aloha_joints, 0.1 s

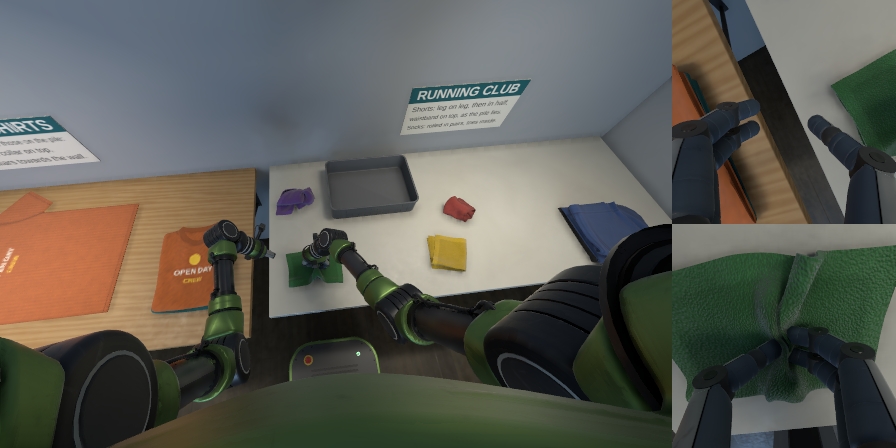R joints -26 12 56 42 -56 96, 464 27 823, 0 -2 -100, -2 -100 2, 3, tips 0 -9 142, 12 10 144, -12 10 144. L joints 9 2 84 32 -94 43, 518 226 916, 37 0 -93, -49 -85 -20, 46, tips 0 32 146, 12 -31 147, -12 -31 147. Torso joints 827. Base. Camera 99 -6 1815, 48 -5 -87, -11 -99 0
[0.164, 0.041, 1.470, 0.563, -1.636, 0.742, 0.36, 0.000, 0.032, 0.146, 0.012, -0.031, 0.147, -0.012, -0.031, 0.147, -0.447, 0.218, 0.972, 0.731, -0.983, 1.678, 0.02, 0.000, -0.009, 0.142, 0.012, 0.010, 0.144, -0.012, 0.010, 0.144, 0.827, 0.000, 0.000, 0.000]

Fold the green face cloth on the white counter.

[0.164, 0.040, 1.473, 0.563, -1.637, 0.743, 0.36, 0.000, 0.032, 0.146, 0.012, -0.031, 0.147, -0.012, -0.031, 0.147, -0.440, 0.147, 1.162, 0.698, -1.065, 1.713, 0.00, 0.000, 0.013, 0.128, 0.012, -0.008, 0.135, -0.012, -0.009, 0.135, 0.827, 0.000, 0.000, 0.000]
